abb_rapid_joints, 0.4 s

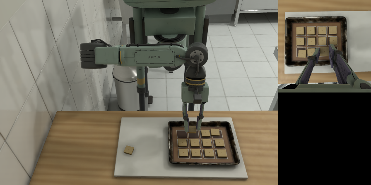R joints 61 109 -60 136 103 -93 -98, 586 69 65, 37 -2 -93, -3 -100 1, 28. Torso joints 508. Camera 1178 -46 772, -73 -7 -68, -5 100 -6
MoveAbsJ [60.5,109.2,-60.3,135.9,102.7,-92.8,-97.9], vmax, fine, tool0;
g_MoveTo 28.0;
Set_torso [508.0];

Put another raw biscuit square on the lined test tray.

MoveAbsJ [59.6,108.8,-61.1,136.9,102.0,-92.2,-97.4], vmax, fine, tool0;
g_MoveTo 25.4;
